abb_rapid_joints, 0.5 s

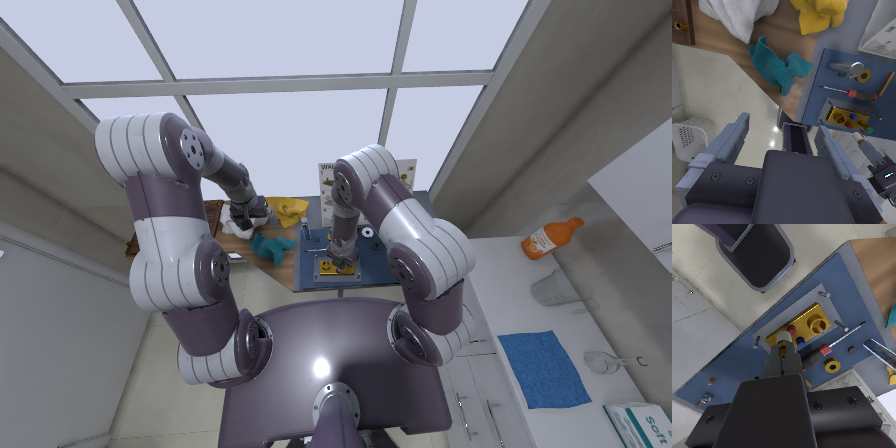R joints -27 31 38 108 -6 3 -116, 325 -53 153, 1 0 -100, 50 86 1, 8. L joints 4 29 7 112 0 31 -4, 430 216 289, 0 0 -100, 0 -100 0, 94. Torso joints 928. Base. Camera 12 -5 920, 53 -5 -84, -9 -100 0
T_ROB_R: MoveAbsJ [-27.4,30.6,37.7,107.9,-5.8,3.2,-116.5], vmax, fine, tool0;
T_ROB_R: g_MoveTo 8.3;
T_ROB_L: MoveAbsJ [4.2,29.4,7.0,112.4,0.2,31.4,-4.4], vmax, fine, tool0;
T_ROB_L: g_MoveTo 94.0;
Set_torso [927.8];
Set_base [0.0,0.0,0.0];

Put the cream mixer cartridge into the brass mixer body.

T_ROB_R: MoveAbsJ [-32.9,40.1,29.5,98.4,-0.7,11.5,-141.3], vmax, fine, tool0;
T_ROB_R: g_MoveTo 0.0;
T_ROB_L: MoveAbsJ [4.2,29.4,7.0,112.4,0.3,31.4,-4.5], vmax, fine, tool0;
